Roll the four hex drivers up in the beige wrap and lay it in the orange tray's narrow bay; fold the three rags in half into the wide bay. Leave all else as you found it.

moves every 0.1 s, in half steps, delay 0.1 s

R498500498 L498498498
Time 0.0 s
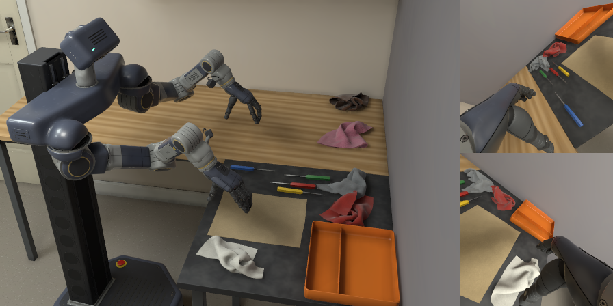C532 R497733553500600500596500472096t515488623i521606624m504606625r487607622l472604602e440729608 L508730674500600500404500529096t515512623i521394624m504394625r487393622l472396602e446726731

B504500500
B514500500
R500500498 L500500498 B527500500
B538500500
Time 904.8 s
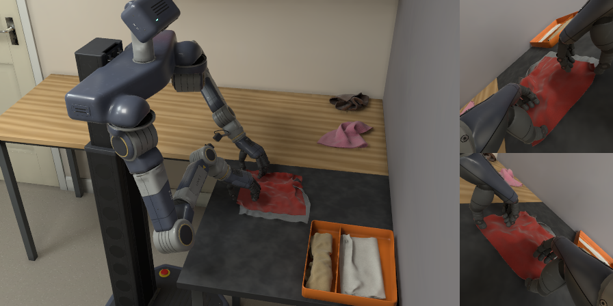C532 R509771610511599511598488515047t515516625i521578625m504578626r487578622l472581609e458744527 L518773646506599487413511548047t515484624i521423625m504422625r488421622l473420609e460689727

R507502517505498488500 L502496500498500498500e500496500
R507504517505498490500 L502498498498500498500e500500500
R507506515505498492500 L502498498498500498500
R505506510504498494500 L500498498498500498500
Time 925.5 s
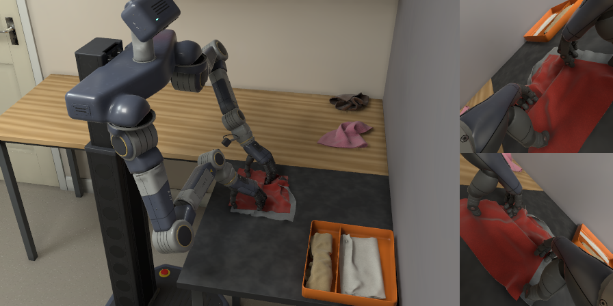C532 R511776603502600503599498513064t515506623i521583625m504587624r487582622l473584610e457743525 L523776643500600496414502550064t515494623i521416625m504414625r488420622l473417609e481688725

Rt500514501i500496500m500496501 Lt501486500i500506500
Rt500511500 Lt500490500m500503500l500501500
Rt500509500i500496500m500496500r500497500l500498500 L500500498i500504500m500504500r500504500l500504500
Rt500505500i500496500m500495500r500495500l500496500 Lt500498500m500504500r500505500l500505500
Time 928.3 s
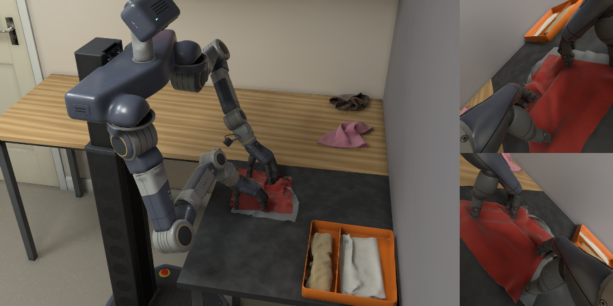C532 R513775603502600504599497513080t515501626i521596627m504595627r487596623l471595607e458743525 L525776643500600496414502551084t515502626i521403627m504403627r487409624l471404607e483687724

Rt500484495l501504498 Lt500514495m500492498
Rm500501499l500503498 Lr500492498
Rt500501500m500497501 Lm500497499
Rt500506502m500496501l500501500 Lt499501499m500499500
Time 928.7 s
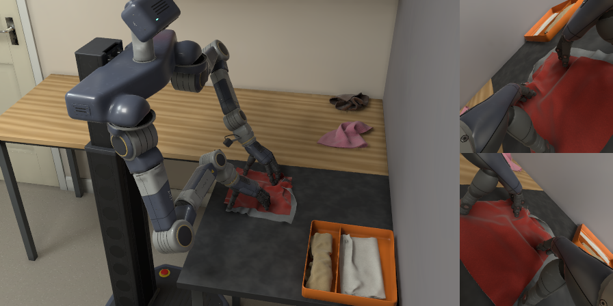C532 R513776603502600503599498513096t515482621i521603625m504608624r487605622l472602603e457743525 L525776643500600496414502550096t516517621i521396625m504393625r487395621l472397603e482688725

Rl500499501 Lt499499501m500502501
Rl500500501 Lt499497501
R498500500t500502501 L498500498t500495502
R498500500500502500500 Lt500494502
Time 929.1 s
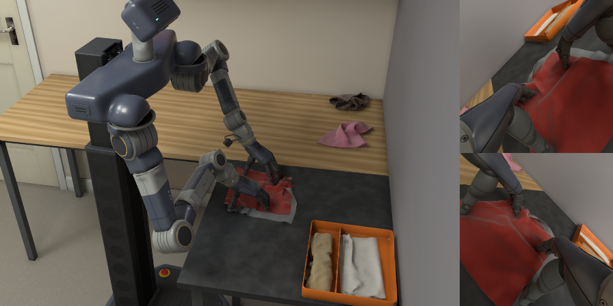C532 R513776603502600504599498513096t515488623i521603625m504605625r487605622l472603603e457743525 L525776643500600496414502550096t515517621i521396625m504394625r487394621l472397603e482688725

R498500498l500502499 L498500498500498500500t501495502m500501500
R498500498502502500500 Lt501494502
Lt501494502m500502500
L500500500498498500500t501493502
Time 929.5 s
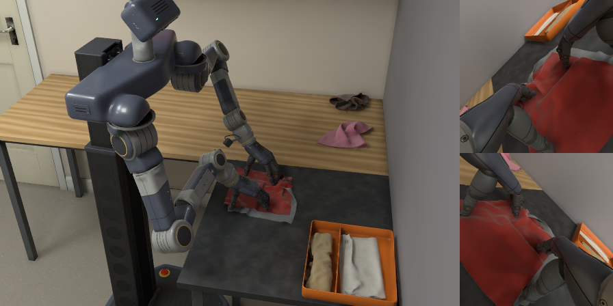C532 R513776603502600504599498512096t515489623i521603625m504605625r487605622l472603603e457743525 L525776643500600496413502550096t515512623i521396625m504395625r487394621l472397603e482688724

R500500498t500501500 Lm500501500
R500500498500502500500 Lt501494501
R500500498502504500500 L500502500500498500500m500499500
L500502500498496500500
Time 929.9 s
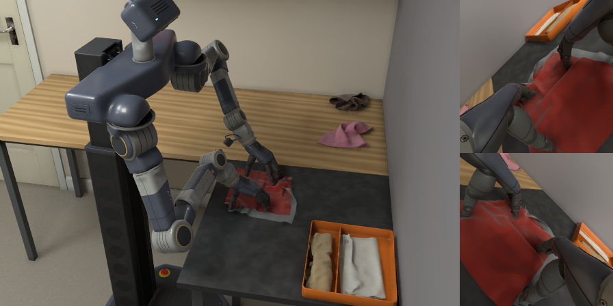C532 R513776603501600504599498511096t515489623i521603625m504605625r487605622l472604603e457743526 L525776643499600495413502549096t515509624i521396625m504396625r487394621l472397603e482688725

R498500500502502500500
R498500500
R498500498500504500500 L500502498498496500500t501499500
R500500498502504500500
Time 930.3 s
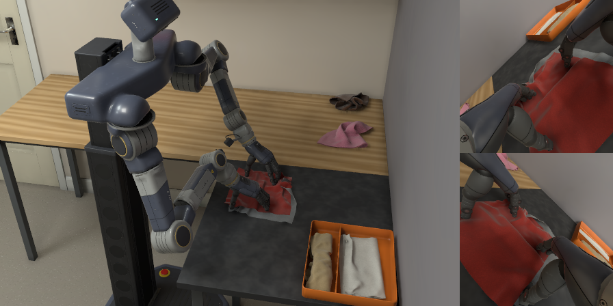C532 R513776603501600506600498509096t515489623i521603625m504605625r487605622l472604603e456744526 L525776643499600495412502547096t515508624i521396625m504395625r487394621l472397603e482688725

Rt500501500 L500502500498496500500
R498500498502504500500
L500502500498496500500
R500500500502504500500 L500502500498494500500
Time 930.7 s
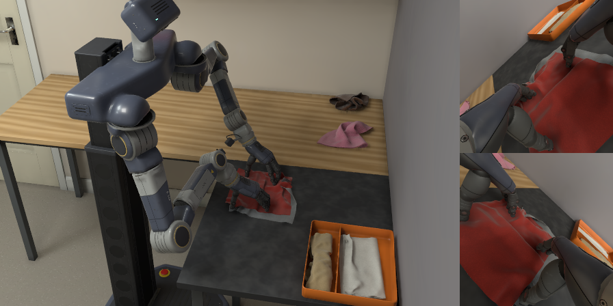C532 R513776602501600507600498506096t515490623i521603625m504605625r487605622l472604603e456744526 L525776643499600493411502545096t516508623i521396625m504395625r487394621l472397603e481689725

R500500498502504500500t500499500
R500500498502504500500 L500502500498496500500
R500500498502504500500 L500502498498494500500t500499500
R500500498502504500500 L500502498498494500500
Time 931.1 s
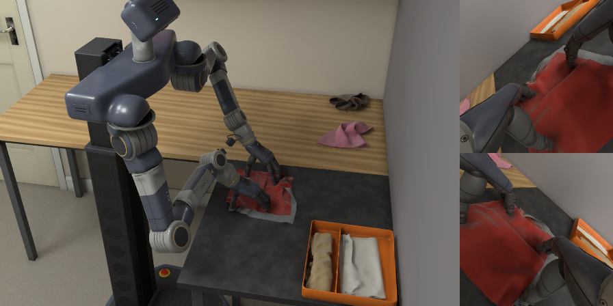C532 R513776603502600508600498504096t515489623i521603625m504605625r487605622l472604603e455745527 L526776643498600492409502542096t516508623i521396625m504395625r487394621l472397603e481689725

R500500498502504500500m499499501 L500502500498496500500
R498500498502504500500
Lt501499500m499501500
hold
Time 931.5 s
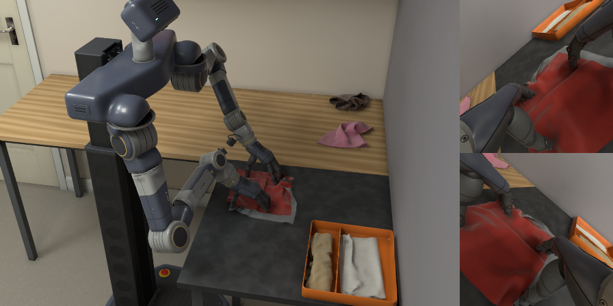C532 R514776602502600509600498501096t515489623i521603625m504605626r487605622l472604603e454745527 L526776643498600491408502540096t515508623i521396625m505395625r487394621l472397603e480690725

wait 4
Lm499500501
hold
Rm498499499
L498502500m498500500
hold
hold
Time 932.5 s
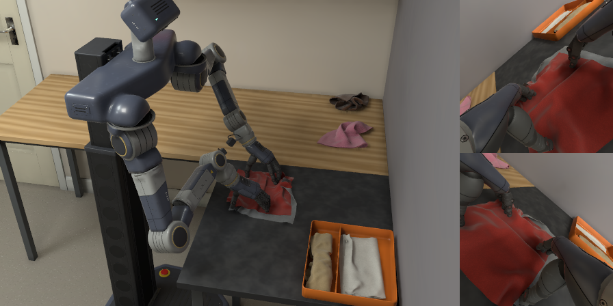C532 R514776602502600509600498501096t515489623i521603625m503605625r487605622l472604603e454745527 L526776643498600491408502540096t516508623i521396625m504395626r487394621l472397603e479691725

Lm499500500
Rm500499501
hold
hold
hold
Rm501499500 Lm500500499
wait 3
Rm500500501 Lm500500501
Lt500498501
hold
Lt500499500
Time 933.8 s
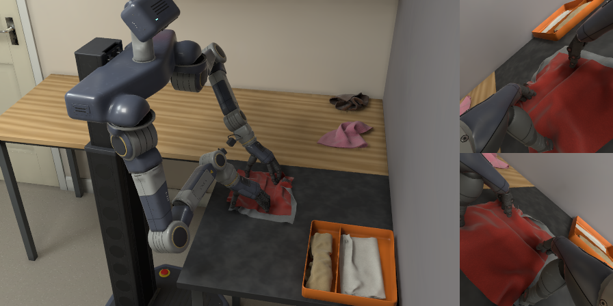C532 R514776602502600509600498501096t515489623i521603625m504605626r487605622l472604603e454745527 L526776643498600491408502540096t516507623i521396625m504395625r487394621l472397603e480691725

hold
hold
Lm501500500
hold
hold
Lt500498501m500501500
Rm500500499 Lt500499500
Lt500498501
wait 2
L498500500t499499500
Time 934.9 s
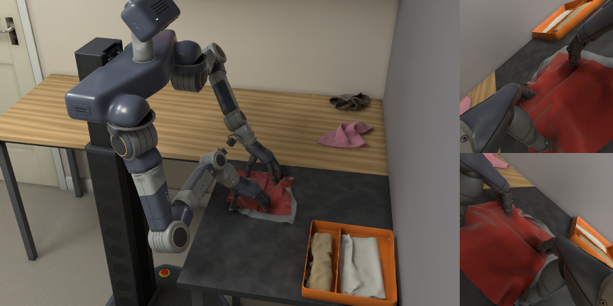C532 R514776602502600509600498501096t515489623i521603625m504605625r487605622l472604603e454745527 L526776643498600491408502540096t516508623i521396625m504395625r487394621l472397603e479691725

R498488500 L498490500
R498480500 L498480500m499500500
R498484498 L498484500t500502500
Lt500504500
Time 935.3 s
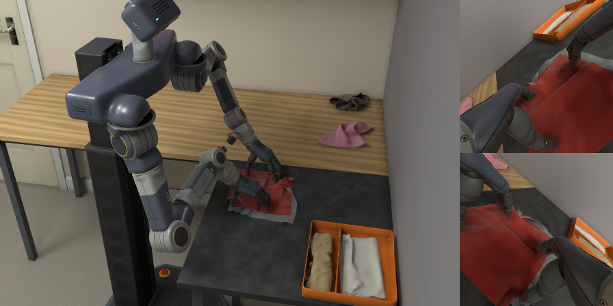C532 R513774603502600509600498501096t515489623i521603625m504605625r487605622l472604603e455745528 L526774643498600491408502540096t515507623i521396625m504396625r487394621l472397603e480689725

L498498498
hold
hold
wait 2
R504496498500498500500t500509501i500497500m500494500r500495500l500496502 L502496498t500492501i500505501m501505500r500506500l500504502
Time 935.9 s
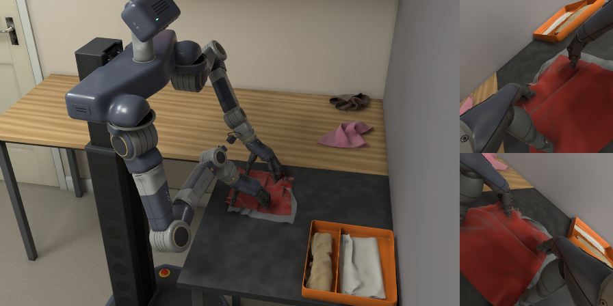C532 R514773602502600509600498501096t515489623i521603625m504605625r487605622l472604603e455745528 L526773643498600491408502540096t515511623i521396625m503395625r487394621l472397603e480688725

R510494499t500516501i500490500m500487500r500488500l500491505 L504492496502502500500t500485501i500512501m501512500r500513500l500509504
R512494499498498500500t500515501m500487501r500488500 L506492496502504500500t500486500i500513500m500512500r500513500l500508504e527482494
R510494497498496500500t500512500i501493499m500487501r500488500l500494503 L506494494502504500500t500489500i500510499m500512500r500513500l500505503
R510494497498496500500t500513500i501492499m500488500r500488500l500492503 L506494496502504498500t500488500i500510500m500512500r500513500l500510502
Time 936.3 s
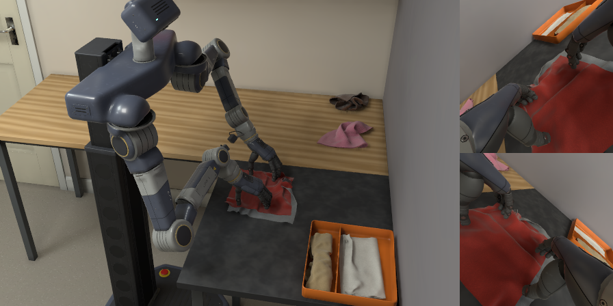C532 R516772602501600508600498503072t515505624i521592626m504592625r487593622l472595607e457745528 L527772642498600492409501542072t515496624i521409626m504407625r488408621l472405607e483686725

R508494497498498500500t500506500i500489500m500488500r500488500l500491502 L504494496502504498500t500493500i500512500m500512500r500512500l500510502
R508496497498498500500t500505500i500489500m500495500r500495500l500492501 L504496496502504500500t500495500i500505500m500505500r500505500l500508501
R508498497498498500500t500503500i500495500m500496500r500495500l500496500 L504498496502504500500t500497500i500505500m500505500r500503500l500506500
R508498497498498500500t500499500i500500499m500499500l500495500 L504498496t500497500
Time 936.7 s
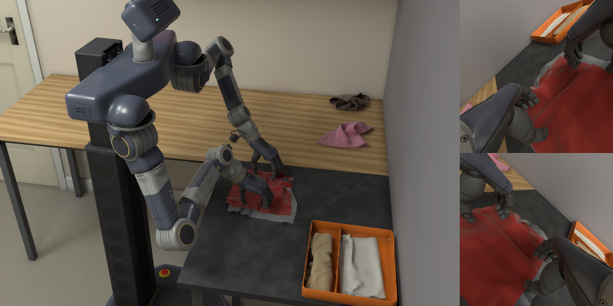C532 R518772602501600507600499505051t515514624i521580626m504580625r487581622l472585609e460744528 L529771642498600494410501544053t515487624i521420625m504419625r488420621l472416609e487684724

R506498496498498500500t500508499i500496499m500496499 L502498496502502498500t500493500i500505500
R506498496498496500500t500501500i500498500m500499500l500498500 L502498498502504498500t500498500i500501500
R504500496t500507499i500496500m500498499l500499500 L502498498
R504502496498498500500t500498500i500500501m500501500 L504500498502504500500t500502500
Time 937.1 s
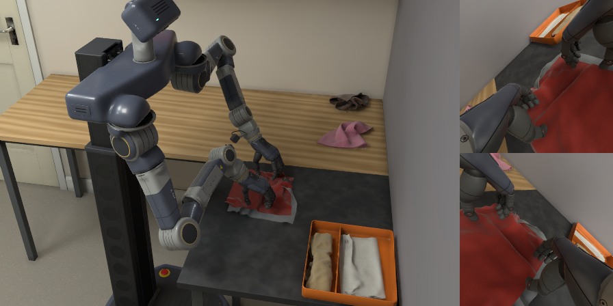C532 R520771601501600505600499507044t515518624i521577625m504577625r487578622l472581609e461743527 L530771641498600495411501546045t515483624i521423625m504422625r488421621l472420609e489683723

R504502498498498500500 L502502496502504498500
R506502498498496500500e511494493 L502502496502504498500
R504502496e509494493 L502502498
R504504496498498500500 L502504498502504498500
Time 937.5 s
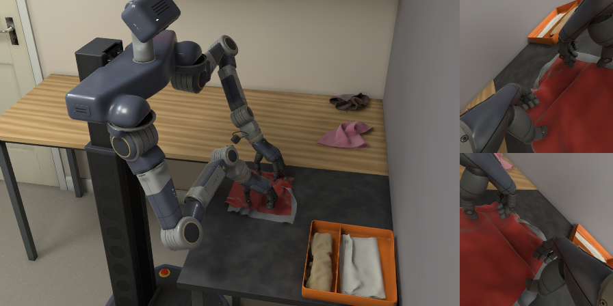C532 R522772601500600504600499509046t515517624i521577626m504578625r487578622l472580609e463742527 L531772641499600496413501549046t515484624i521423626m504422625r488421621l472420609e491682722

R502504498498498500500 L500504498
R500502498
hold
hold
hold
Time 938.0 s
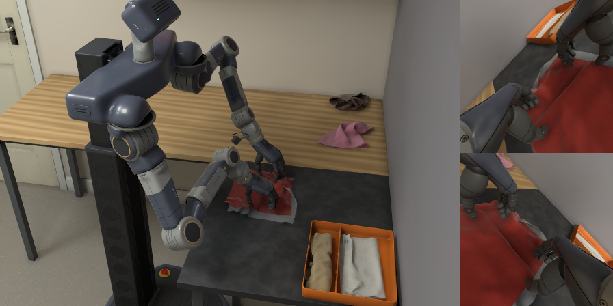C532 R523773600500600503599499510046t515516624i521577626m504578625r487578622l472580609e464741526 L532773641499600497414501550047t515484624i521423626m504422625r488421621l472420609e491683722

R498504500 L498504498
R498508500 L498508498
R496510500 L498510498
R496510500 L498510498
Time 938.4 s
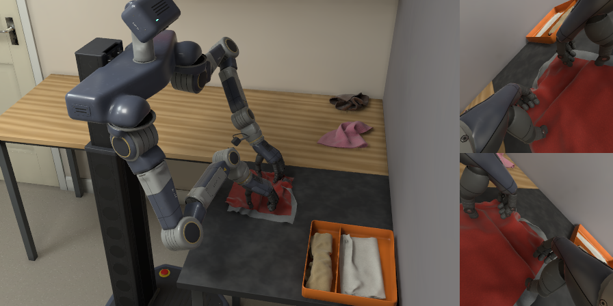C532 R523774600500600503599499510046t515516624i521577626m504578625r487578622l472580609e463741526 L532774641499600497414501550047t515484624i521423626m504422625r488421621l472420609e491684722

R496510500 L498510500
R498508500 L496508500
R498504500 L496504498
R498504500500498500500
